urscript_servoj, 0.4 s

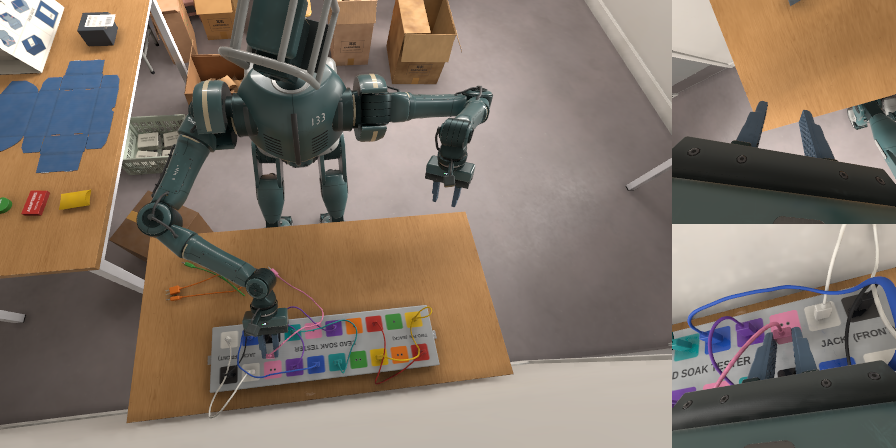R joints 78 28 -91 86 -146 62 74, 654 -114 93, 74 -1 -67, -1 -100 0, 21. L joints 134 98 -102 136 -90 105 1, 315 397 256, 34 12 -93, -52 -80 -30, 42. Torso joints 308. Base. Camera 711 19 1045, -40 8 -91, 10 99 4
servoj([1.3620, 0.4846, -1.5862, 1.4927, -2.5460, 1.0886, 1.2878]) # right
rq_move(207) # right
servoj([2.3423, 1.7143, -1.7815, 2.3666, -1.5650, 1.8294, 0.0096]) # left
rq_move(159) # left
set_torso([0.308])
set_base([0.000, 0.000, 0.0000])

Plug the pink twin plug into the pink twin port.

servoj([1.3708, 0.4377, -1.5770, 1.3670, -2.4916, 1.0272, 1.1982]) # right
rq_move(255) # right
